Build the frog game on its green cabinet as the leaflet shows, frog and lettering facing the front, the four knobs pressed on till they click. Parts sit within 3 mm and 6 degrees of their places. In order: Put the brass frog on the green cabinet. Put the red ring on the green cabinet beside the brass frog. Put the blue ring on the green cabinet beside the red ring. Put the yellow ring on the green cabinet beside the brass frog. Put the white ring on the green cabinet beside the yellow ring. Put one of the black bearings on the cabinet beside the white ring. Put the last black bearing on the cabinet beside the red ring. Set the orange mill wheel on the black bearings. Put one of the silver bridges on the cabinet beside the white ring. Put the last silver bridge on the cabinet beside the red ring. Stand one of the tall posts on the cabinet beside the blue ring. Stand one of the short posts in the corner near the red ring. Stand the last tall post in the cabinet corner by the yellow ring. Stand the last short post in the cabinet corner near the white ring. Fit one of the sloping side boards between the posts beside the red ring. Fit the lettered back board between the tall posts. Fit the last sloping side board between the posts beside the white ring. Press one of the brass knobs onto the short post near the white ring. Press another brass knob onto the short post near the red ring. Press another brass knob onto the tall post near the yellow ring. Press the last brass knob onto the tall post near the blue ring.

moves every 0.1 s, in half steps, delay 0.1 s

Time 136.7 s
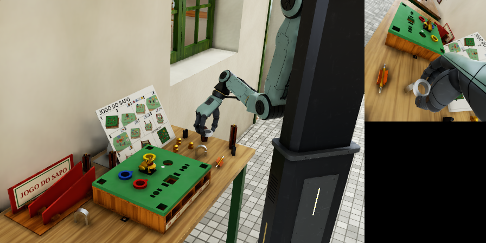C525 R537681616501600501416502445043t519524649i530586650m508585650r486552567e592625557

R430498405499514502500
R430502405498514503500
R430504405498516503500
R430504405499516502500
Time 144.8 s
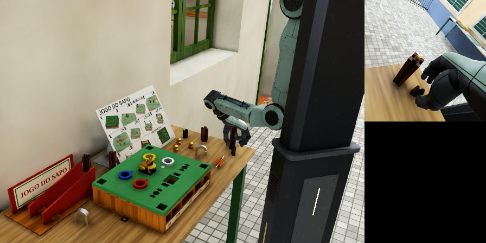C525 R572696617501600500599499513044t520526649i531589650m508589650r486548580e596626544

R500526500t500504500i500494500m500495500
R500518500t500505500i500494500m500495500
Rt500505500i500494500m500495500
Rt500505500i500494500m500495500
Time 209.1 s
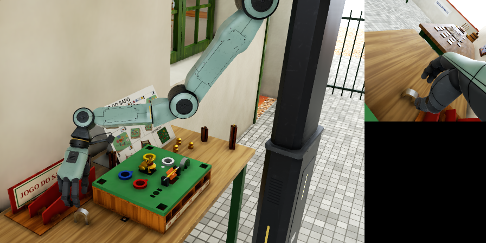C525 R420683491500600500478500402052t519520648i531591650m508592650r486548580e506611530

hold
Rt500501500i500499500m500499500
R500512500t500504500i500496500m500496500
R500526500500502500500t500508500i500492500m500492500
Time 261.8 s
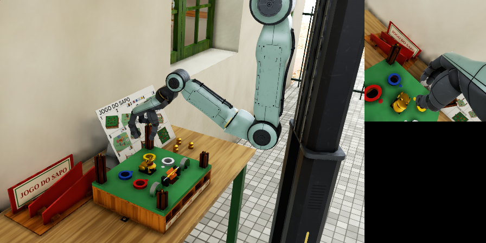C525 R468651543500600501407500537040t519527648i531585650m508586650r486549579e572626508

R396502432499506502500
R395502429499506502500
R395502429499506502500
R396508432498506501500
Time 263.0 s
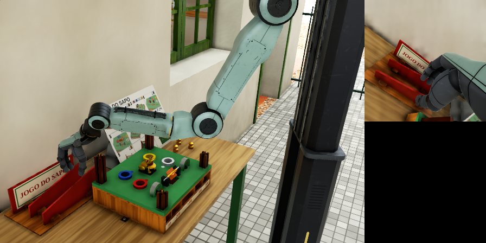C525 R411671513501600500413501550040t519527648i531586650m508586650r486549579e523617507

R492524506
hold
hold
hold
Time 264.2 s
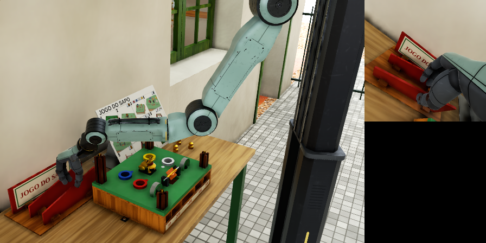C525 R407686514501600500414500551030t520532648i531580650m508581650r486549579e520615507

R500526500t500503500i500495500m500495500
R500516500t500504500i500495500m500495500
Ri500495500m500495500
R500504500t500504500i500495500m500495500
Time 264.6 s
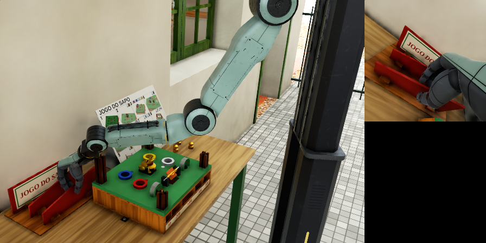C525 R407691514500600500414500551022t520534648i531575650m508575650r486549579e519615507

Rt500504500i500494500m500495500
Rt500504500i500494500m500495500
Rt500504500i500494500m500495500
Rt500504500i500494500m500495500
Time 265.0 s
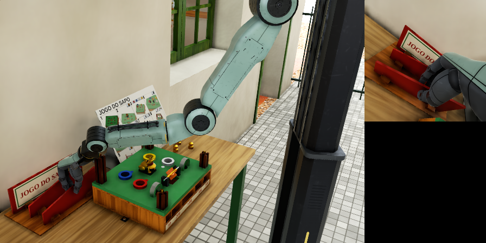C525 R407692514500600500414500551009t520540648i531567650m508568650r486549579e519615507

Rt499504500m500495500
Rt500502499i499497499m500499499
Rt501509497i498495498m500497498r500500498
Rt502516494i498493496m500495496r500500496
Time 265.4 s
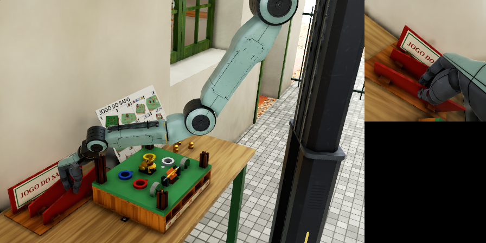C525 R407692514500600500414500551003t520541649i531563651m508564650r486549579e519615507

Rt502518494i498491496m500494496
Ri498490496m499493496r500500497
Rm499493497r500500497
Rr500500497
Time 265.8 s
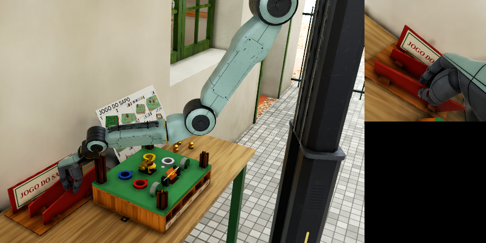C525 R407692514500600500414500551001t520544648i531563650m508564649r486549575e519615507

Rr500501497
R500498500r500501497
R500482500
R500464500r500501497
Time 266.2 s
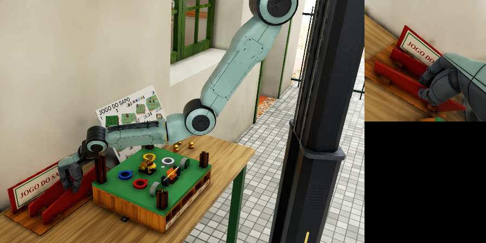C525 R407691514500600500414500552001t520543648i531563650m508563649r486550572e519615507

R500446500499492502500
R502432501499482502500
R504426501502470501500r500501498
R504424499502462501500
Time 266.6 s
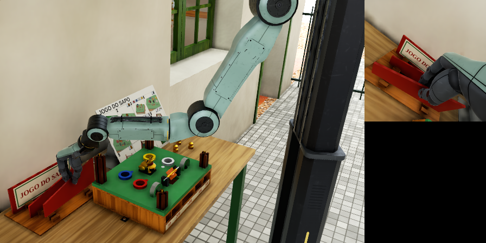C525 R407680514499600500411499546001t520543648i531563650m508564649r486550569e523617508

R507424498500460500500
R509422498498460499500
R513424497500460500500
R517426498500458500500
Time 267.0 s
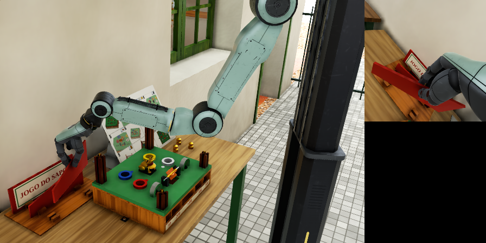C525 R409664514498600501402498521001t520543648i531563650m508564649r486551567e526618511

R524428496498458499500
R529430493498460499500
R537436494500460500500
R548442492500460500500
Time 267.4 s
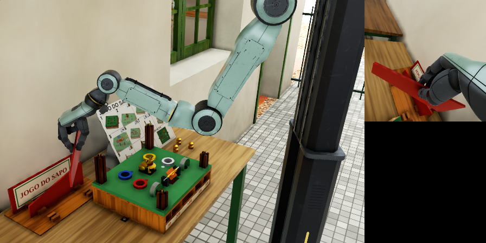C525 R414645513497600500401497486001t520543648i531563650m508564649r486551567e526618514

R559454489499460498500
R568466488499460498500
R572482487498460499500
R577494486498458499500
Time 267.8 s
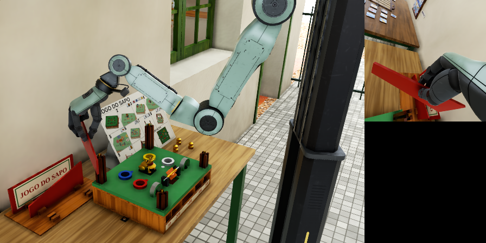C525 R427634511496600500410496457001t520543648i531563650m508564649r486551567e529619516

R579502485499458498500
R577506486499460498500
R577510486499460498500
R575514485499460498500
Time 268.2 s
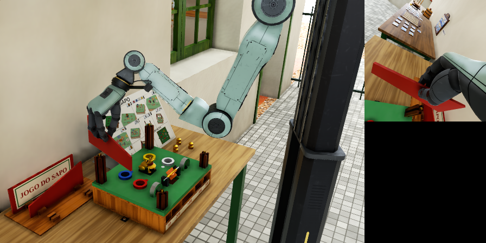C525 R444633507495600498428495431001t520543648i531563650m508564649r486551567e537622517

R561518488497466497500
R544522491499474496500
R524528496499486496500
R506530500
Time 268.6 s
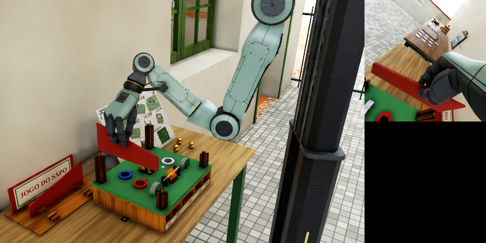C525 R457636505496600497448495415001t520543648i531563650m508564649r486551567e543624516

R500520500
hold
hold
hold
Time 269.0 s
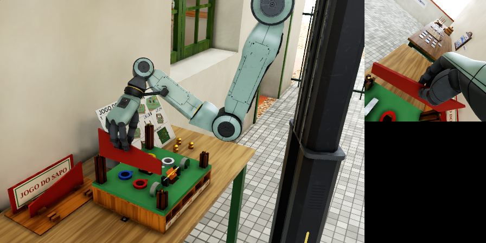C525 R458640504498600496449495414001t520543648i531563650m508564649r486551567e545624516

R500502500502504499500
R500504500505506497500
R500508500504504499500
R500512500502502501500
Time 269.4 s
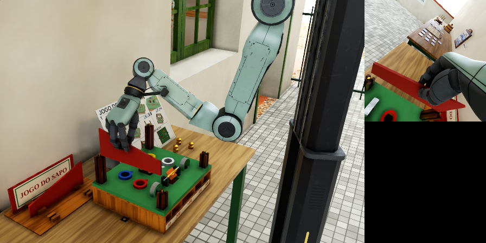C525 R458640505499600498447498415001t520543648i531563650m508564649r486551567e545624516

R502518501
R502524501
R498536501
R495544503
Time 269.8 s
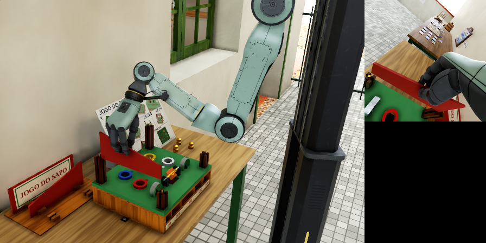C525 R458645505499600498447498415001t520543648i531563650m508564649r486551567e547624515

R496544501
R498538501
R500532500
R502528501
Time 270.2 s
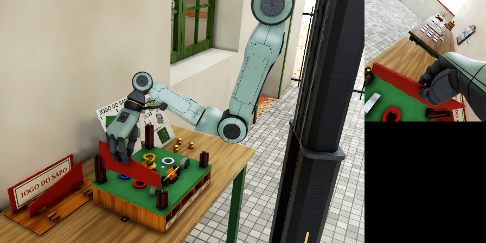C525 R458654505499600498447498415001t520543648i531563650m508564649r486551567e549625515

R502524501
R500522500
R500514500
hold
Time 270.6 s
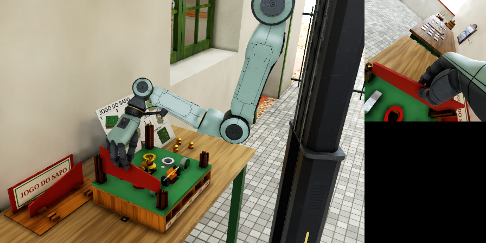C525 R458659505499600498447498415001t520543648i531563650m508564649r486551567e551625514

hold
R501512498
R501524498
R500534500t503517495i497490496
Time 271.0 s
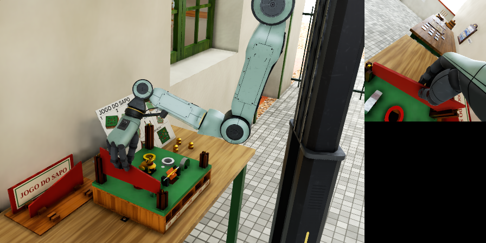C525 R458660505499600498447498415001t520543648i531563650m508564649r486551567e551625514

R500538500
R500536500
R502528501
R502520501
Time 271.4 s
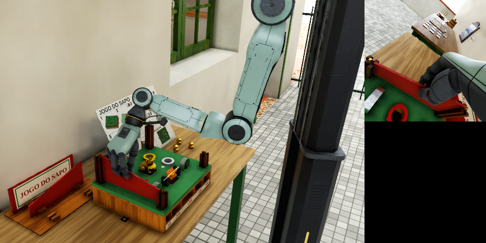C525 R458668505499600498447498415001t520544648i531563650m508564649r486551567e553626514

R500512500
R500508500498500499500
hold
hold
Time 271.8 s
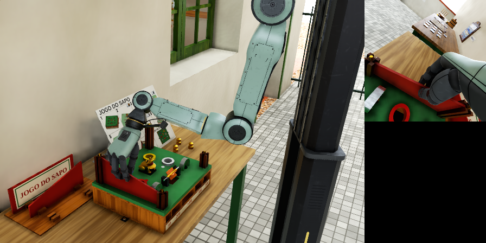C525 R458670505499600498447497415001t520544648i531563650m508564649r486551567e553626513

hold
Rt502508498i499495498m500497499
Rt500499500i500499500m500499500
R498504499i500501500m500501500
hold
R500502500t500500499i500501500m500502500
Ri500502500
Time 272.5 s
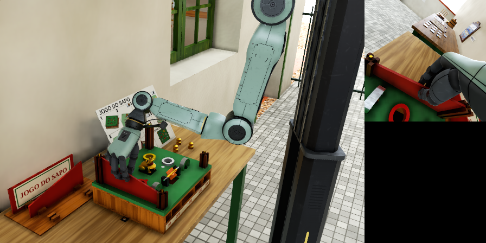C525 R458670505499600498447497415004t520541649i531564650m508565650r486551567e553626514

Rt500495500i500506500m500505500r500500501
Rt500494500i500509499m500507500r500498506
Rt500495501
Rt500499500m500504500r500499506
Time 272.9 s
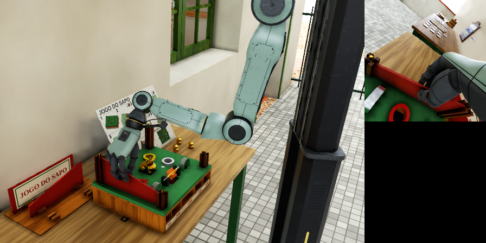C525 R458670505499600498447497415010t520539648i531568650m508568650r486551568e553626514

R500498500t500499500i500503500m500503500r500499507
R500482500t500496500i500505500m500506500r500499506
R498460501500502500500t500493500i500508500m500509500
R486442505500516500500t500490500i500510500m500511500r500500502
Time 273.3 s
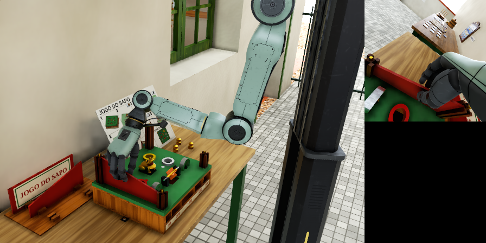C525 R458668505499600498447497415021t520535648i531575650m508575650r486549578e553626514

R468434510498532501500t500493500
R441442517495544503500t500497500m500504500
R416458525496550505500
R403472527496552505500
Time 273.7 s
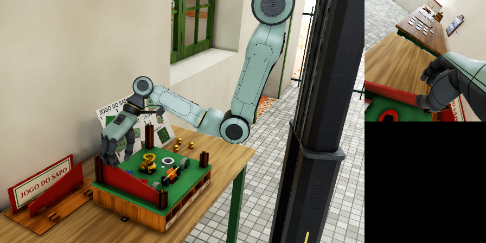C525 R451655507497600496430495429040t520526648i531585650m508586650r486549580e550625514

R399484528496554505500
R396492529498554508500
R399496528500552508500
R399500528500552508500
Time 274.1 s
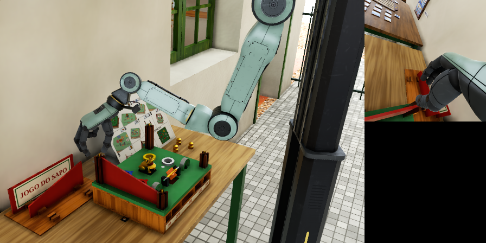C525 R428650513492600496407491463040t520527648i531585650m508586650r486549580e539623516

R397502528502554509500
R397506528502554509500
R397508526502552509500
R404512525504550507500
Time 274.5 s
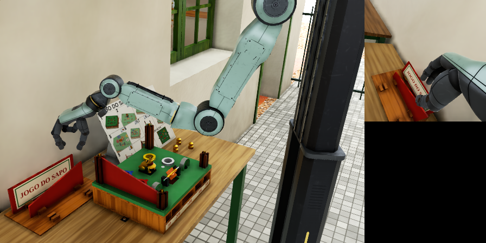C525 R405649520487599500401487503040t520527648i531585650m508586650r486549580e526618515

R410514525504548507500
R419518521504542507500
R433524517504536507500
R456528511505528505500
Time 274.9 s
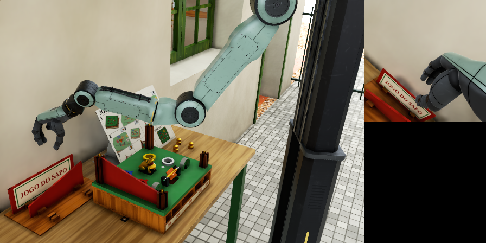C525 R385652526484598506409483537040t520527648i531585650m508586650r486549580e510609512

R476528504503518503500
R491520502
R499508502502502501500
hold
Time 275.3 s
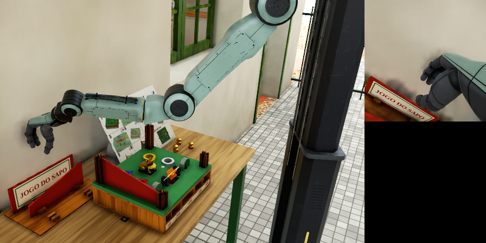C525 R378657527483598510416480550040t520527648i531585650m508586650r486549580e502604510

R500504500
hold
hold
R500508500e500506500
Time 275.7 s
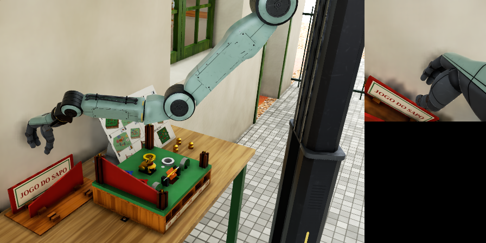C525 R378657528483598511416480550040t520527648i531585650m508586650r486549580e502604510

R500522500e500522500
R500540500e500536500
R500548500e500542500
R498548499e500542500
